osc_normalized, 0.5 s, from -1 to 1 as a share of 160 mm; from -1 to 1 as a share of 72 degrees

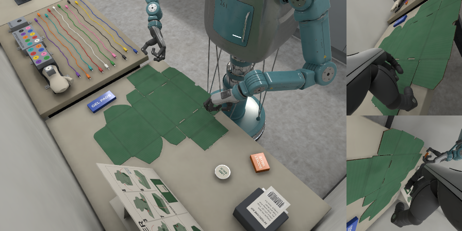R 447 -198 911, 91 14 -39, -25 93 -26, 22, tips 16 21 107, 17 73 108, 6 44 74. L 400 188 831, 9 -8 -99, -76 64 -12, 21, tips 16 -22 106, 17 -72 107, 6 -43 75. Base. Camera 907 596 1700, -34 -48 -81, -75 65 -8

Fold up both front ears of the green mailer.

[-0.224, 0.017, -0.174, 0.314, 0.472, -0.320, 0.53, 0.000, 0.000, 0.000, 0.000, 0.000, 0.000, 0.000, 0.000, 0.000, 0.000, 0.000, 0.000, 0.000, 0.000, 0.000, 0.54, 0.000, 0.000, 0.000, 0.000, 0.000, 0.000, 0.000, 0.000, 0.000, 0.000, 0.000, 0.000]
